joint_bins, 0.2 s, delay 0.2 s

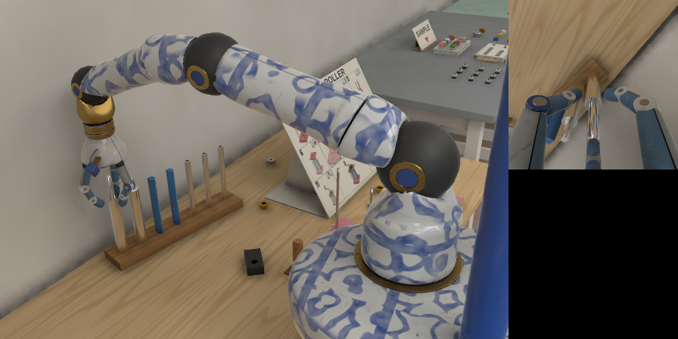R joints 3 67 -11 46 12 68 -7, 691 -74 164, 0 1 -100, 100 -8 0, 36, tips 0 -26 147, 23 13 147, -23 13 147. Torso joints 584. Base. Camera -45 716 785, 39 -78 -48, -90 -42 -5

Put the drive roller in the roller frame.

128 128 128 128 128 128 128 42 128 130 128 126 127 128 130 127 128 128 128 128 128
